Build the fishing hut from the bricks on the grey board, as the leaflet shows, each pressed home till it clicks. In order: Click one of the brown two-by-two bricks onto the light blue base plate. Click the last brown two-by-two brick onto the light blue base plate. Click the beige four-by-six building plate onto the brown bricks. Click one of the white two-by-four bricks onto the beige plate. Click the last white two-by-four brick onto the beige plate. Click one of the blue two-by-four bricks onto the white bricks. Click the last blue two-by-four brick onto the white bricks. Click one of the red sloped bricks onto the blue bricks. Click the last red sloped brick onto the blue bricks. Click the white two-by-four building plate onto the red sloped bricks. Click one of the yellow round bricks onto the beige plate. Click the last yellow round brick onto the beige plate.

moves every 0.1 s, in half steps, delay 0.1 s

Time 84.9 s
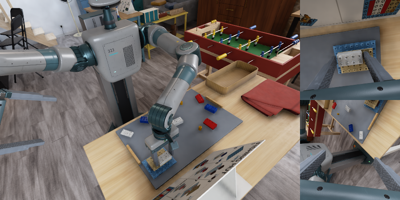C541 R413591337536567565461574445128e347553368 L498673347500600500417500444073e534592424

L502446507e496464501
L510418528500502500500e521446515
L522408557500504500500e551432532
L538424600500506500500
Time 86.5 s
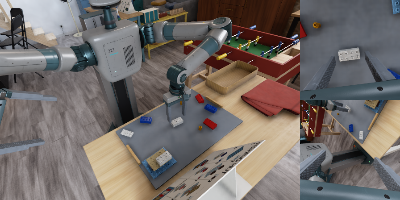C541 R413591337536567565461574445128e347553368 L519672404500600500411500455079e578582461

hold
L501500503
hold
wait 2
L499512502
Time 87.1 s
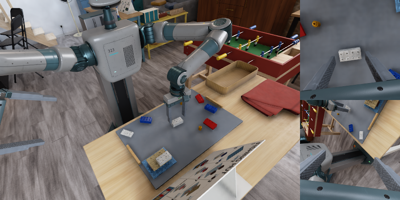C541 R413591337536567565461574445128e347553368 L520673405500600500411500455079e579583462

L499524502
L499536502
L501538503
L501530504
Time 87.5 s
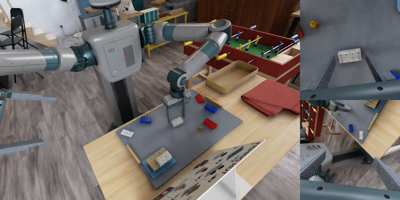C541 R413591337536567565461574445128e348553368 L519676405500600500411500455079e579585461

L501518503
L499508502
hold
hold
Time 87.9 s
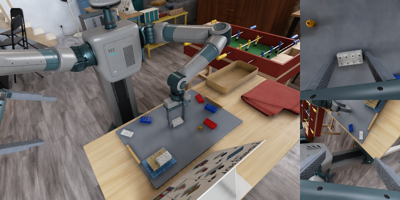C541 R413591337536567565461574445128e347553368 L520681405500600500411500455079e579588460

L501500503500500500472
hold
hold
hold
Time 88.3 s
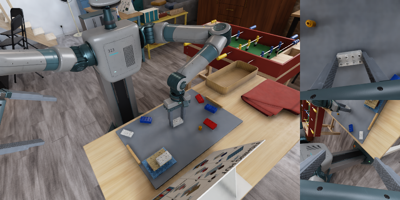C541 R413591337536567565461574445128e347553368 L520681405500600500411500455063e579588460

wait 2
L495478496
L488456484500498500500
L472440449500496500500e466466462
L453438414500492500500e439466433
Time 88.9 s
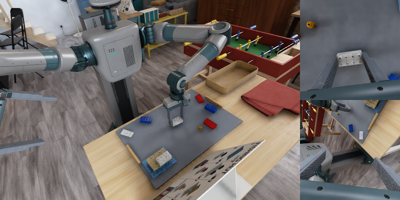C541 R413591337536567565461574445128e347553368 L519677403500600500411500455063e578587460

L435448384500492500500
L424458366498490499500
L422470359498490499500
L419480356497490501500
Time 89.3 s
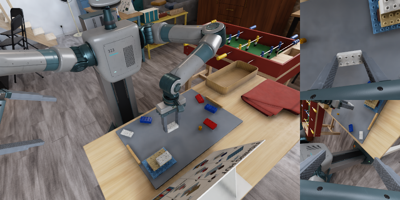C541 R413591337536567565461574445128e348553368 L509669384500600501413501450063e567582447

L422490361497490501500
L427500371496492501500
L443512399496492499500
L461520429
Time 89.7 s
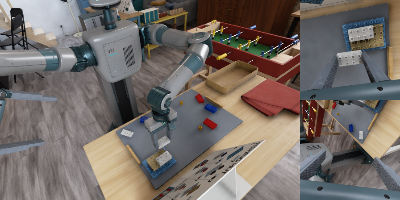C541 R413591337536567565461574445128e348553368 L497668362500600501416500446063e548585432

L478518462
hold
hold
hold
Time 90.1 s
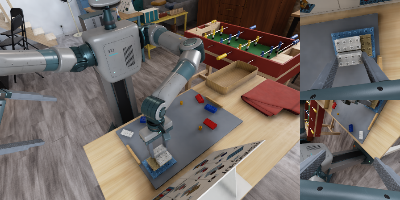C541 R413591337536567565461574445128e348553368 L493670355500600500417500444063e538589426

hold
L503500499
L505502497
L505504497500498500500
hold
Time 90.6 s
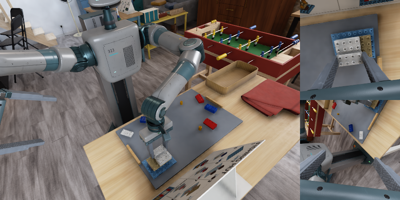C541 R413591337536567565461574445128e348553368 L493671354500600500417500445063e538589426

L502504501
L501506503
L501514503
L501520504
